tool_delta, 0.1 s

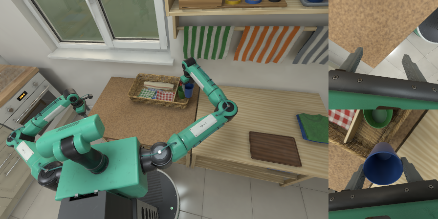R 89 827 790, 1 100 0, 87 -1 49, 72. L -655 854 626, 0 100 1, 31 1 -95, 84. Base. Camera 1038, -9 80 59, 99 11 0

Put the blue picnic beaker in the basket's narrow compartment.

R528466510500500500497 L500500500 B500500500
